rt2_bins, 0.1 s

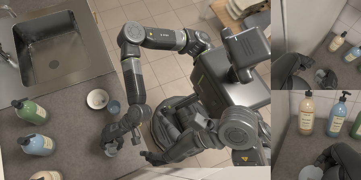R 571 55 986, 23 41 -88, 93 -35 8, 25, tips 15 19 124, 15 73 125, 6 44 66, -10 42 59, -22 41 53. L 435 100 1270, 34 -68 -65, -65 -67 36, 96, tips 15 12 123, 21 -106 124, 4 -106 125, -13 -107 122, -28 -104 102. Camera 517 158 1801, -15 -35 -92, -93 37 1

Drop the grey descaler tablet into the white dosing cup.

0 128 128 128 128 128 128 148 128 125 128 128 131 128 128 128 130 128 128 130 128 128 128 128 128 128 128 128 128 0 128 128 128 128 128 128 128 128 128 128 128 128 128 128 128
